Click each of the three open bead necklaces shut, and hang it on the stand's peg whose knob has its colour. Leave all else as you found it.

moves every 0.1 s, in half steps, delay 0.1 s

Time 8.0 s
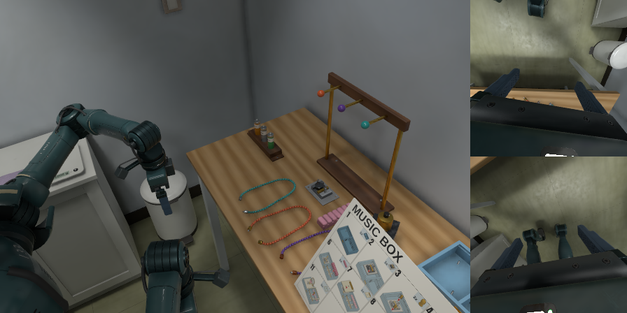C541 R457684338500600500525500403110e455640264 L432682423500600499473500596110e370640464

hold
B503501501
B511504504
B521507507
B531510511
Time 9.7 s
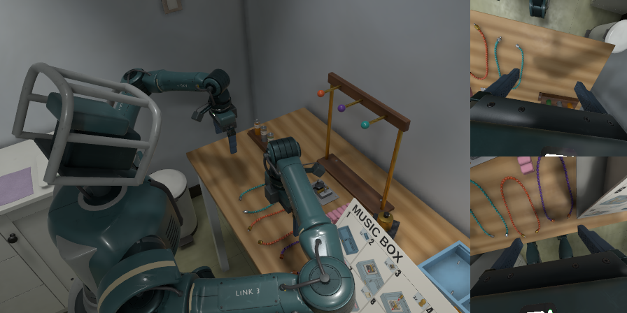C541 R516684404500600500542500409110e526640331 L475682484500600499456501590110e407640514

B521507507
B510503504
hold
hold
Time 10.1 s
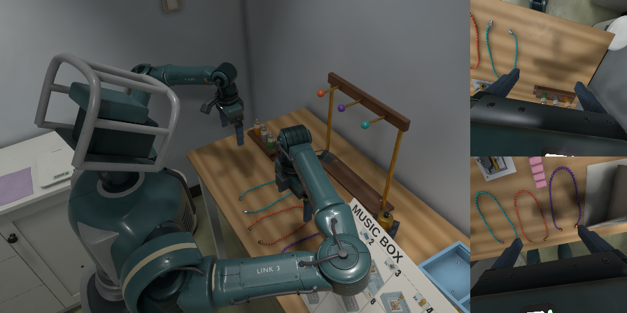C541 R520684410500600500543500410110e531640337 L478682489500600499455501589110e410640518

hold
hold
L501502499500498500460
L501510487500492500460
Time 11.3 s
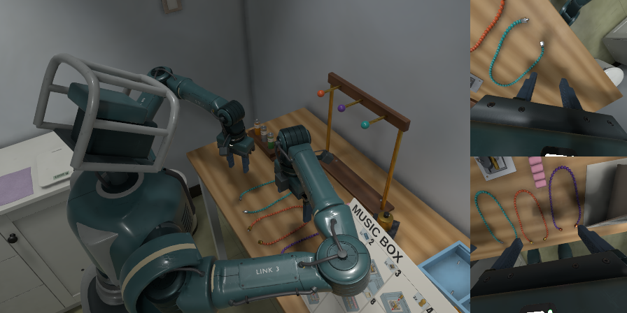C541 R520684410500600500543500410110e531640336 L482704465500600500413500549036e427643515

L506548467500486500500
L503536479500492500500
L502524489
L501512493499498499500
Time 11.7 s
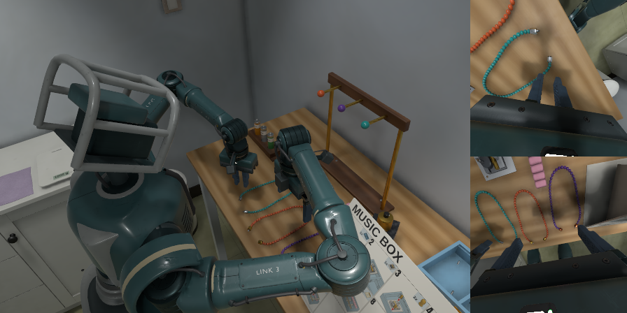C541 R520684410500600500543500410110e531640336 L483712459500600500409500542021e432646513

hold
hold
hold
L498512496500496500500
L497524492501494501500
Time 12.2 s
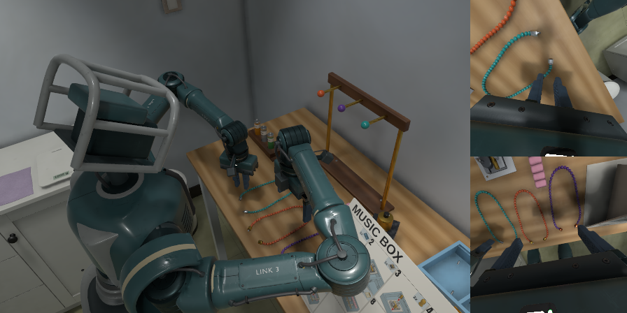C541 R520684410500600500543500410110e531640336 L483713459500600500409500541021e433647513

L497536492500494503500
L498540493500494500500
L498532496
L499518499
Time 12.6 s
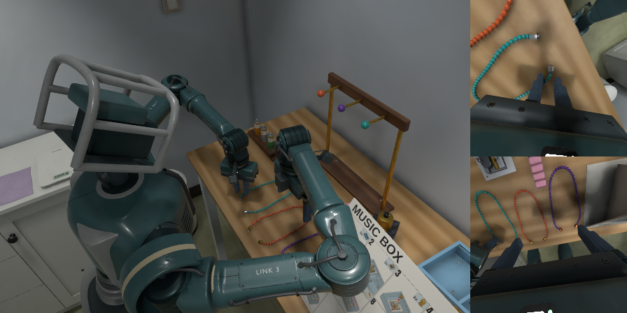C541 R520684410500600500543500410110e531640336 L483721457499600500407499537021e435651513

hold
L500502500
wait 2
L500500500499500501488
L500498500
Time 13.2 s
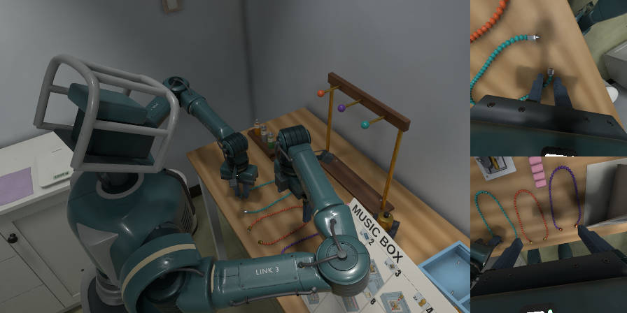C541 R520684410500600500543500410110e531640336 L483722457500600500407500537021e435651513

L499498499500500500500
L498498496
L498500493
L497500492
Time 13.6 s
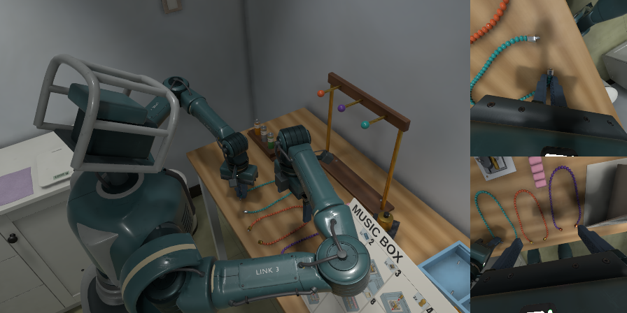C541 R520684410500600500543500410110e531640336 L482722457500600500407500537009e435651512

L495500490
L497500492
L498500493
L497500494500500500495
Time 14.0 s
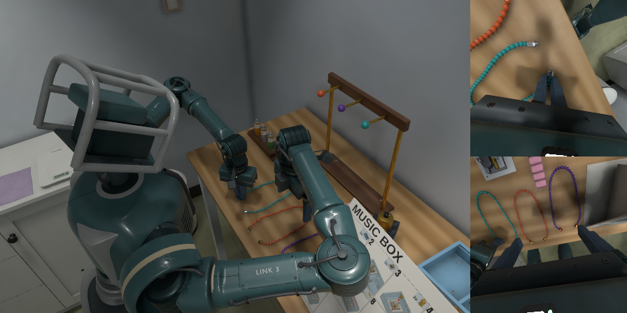C541 R520684410500600500543500410110e531640336 L482722455500600500407500537009e436651512

L498500496500500500495
L498500496
hold
L499498499
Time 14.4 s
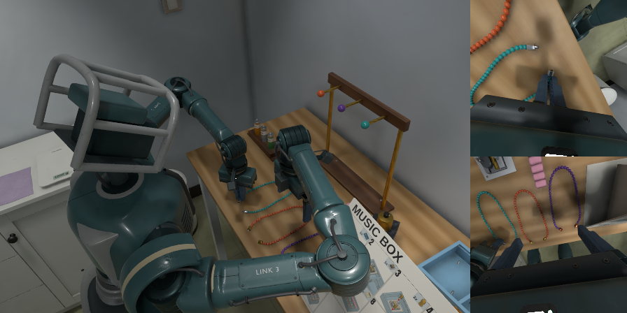C541 R520684410500600500543500410110e531640336 L481722454500600500407500537006e436651512

L499488501500496503500
L499474504503490506500
L498458511505478510500e501468499
R499502501500502500460 L495448520504468517500
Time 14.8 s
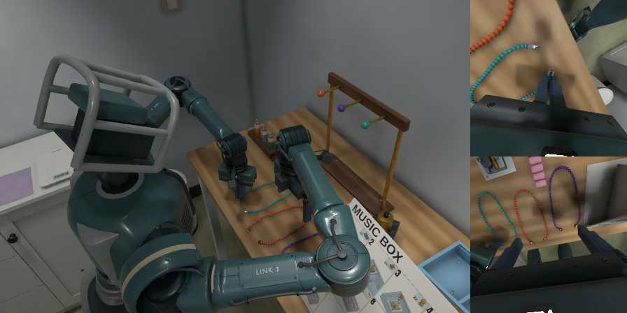C541 R520684410500600500543500410110e531640336 L481718454497600501405496532006e437648511

R488508510500508500460 L493450529505456524500
R476518524500514500460 L490458537503446530500
R458532543500526500460 L491466540500440533500
R441544559500538500460 L489470542496436534500
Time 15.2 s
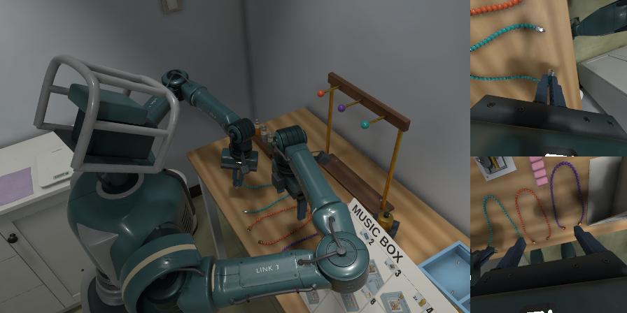C541 R516686413500600500536500407087e531641342 L479707461478598498403478497006e436644512

R431552570500546500460 L489470542493434534500
R430554571500546500460 L491472540489434533500
R434556564500542500460 L493472537485434532500e471500511
R445558555500534500466 L496472537482434529500
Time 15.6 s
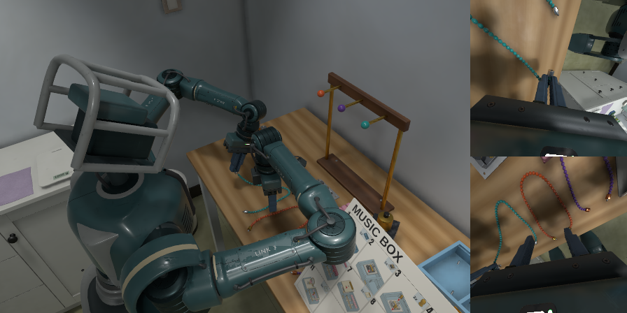C541 R501698428500600500504500400051e528645361 L477701470460588475424453455006e430644514

R458556543501524501500 L497468536477434525500
R470554530501514501500 L500470535473436524500
R482542516500508500500 L503468535471436520500
R489526509 L506468535470436516500
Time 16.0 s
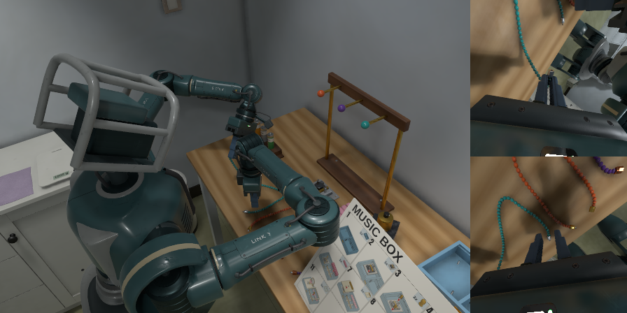C541 R493710437500600499487499401022e525651370 L477694478465572440463431438006e420647517

R494512503 L506470535469436510500
L507472534469442507500
L508478527478456504500
L506486517486472501500
